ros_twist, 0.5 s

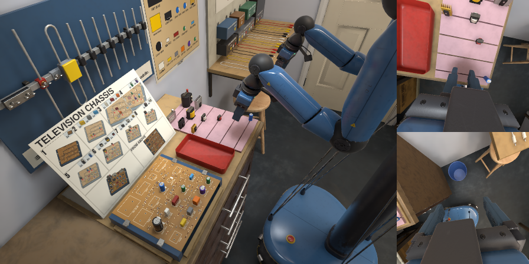R 456 -159 117, 30 0 -96, 0 -100 0, 94. L 428 217 111, 26 6 -97, 21 -98 0, 27. Base. Camera 64 842 707, 49 -53 -69, -76 -64 -4

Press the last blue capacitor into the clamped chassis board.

right_twist: {linear: {x: 0.000, y: 0.000, z: 0.000}, angular: {x: 0.00, y: 0.00, z: 0.00}}
right_gripper: {position: 0.094}
left_twist: {linear: {x: -0.009, y: -0.163, z: -0.065}, angular: {x: 0.00, y: 0.00, z: 0.00}}
left_gripper: {position: 0.027}
cmd_vel: {linear: {x: 0.000, y: 0.000}, angular: {z: 0.000}}
